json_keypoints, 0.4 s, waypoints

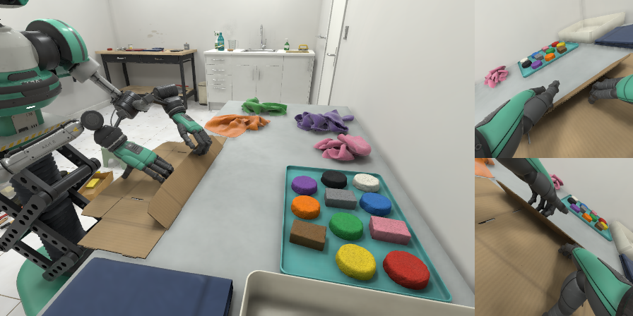R 496 -64 827, -3 10 -99, 99 10 -2, 96, tips 15 -30 113, 21 123 112, 4 126 113, -13 125 109, -29 119 90. L 574 51 861, -1 -29 -96, -98 20 -5, 0, tips 64 -96 79, 23 -78 104, 4 -85 111, -13 -81 106, -31 -69 91. Base. Camera 879 -609 1228, -18 86 -47, 98 21 0
{"right": {"points": [499.1, -75.4, 946.5, 438.3, -69.8, 828.0, 553.7, -57.8, 826.2], "thumb": [15.0, -30.4, 112.5], "index": [21.1, 123.4, 112.2], "middle": [4.4, 126.0, 113.2], "ring": [-12.7, 124.7, 109.5], "little": [-29.2, 119.4, 90.0]}, "left": {"points": [575.4, 85.9, 976.0, 564.5, 52.8, 860.7, 584.0, 48.8, 861.8], "thumb": [63.9, -95.7, 79.3], "index": [23.3, -77.6, 103.6], "middle": [4.4, -84.5, 111.0], "ring": [-13.5, -81.2, 106.3], "little": [-31.5, -68.6, 90.8]}, "base": [0.0, 0.0, 0.000]}

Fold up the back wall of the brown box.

{"right": {"points": [506.3, -75.6, 929.8, 436.3, -70.7, 816.5, 551.1, -58.0, 805.5], "thumb": [15.0, -30.6, 112.4], "index": [21.2, 124.0, 112.5], "middle": [4.3, 117.4, 118.7], "little": [-29.5, 120.2, 88.7]}, "left": {"points": [571.2, 86.0, 965.9, 558.9, 53.0, 850.8, 578.4, 48.9, 851.6], "index": [23.3, -80.2, 104.7], "middle": [4.4, -84.6, 111.0], "ring": [-13.5, -77.1, 105.3], "little": [-31.6, -66.6, 90.1]}, "base": [0.0, 0.1, 0.000]}
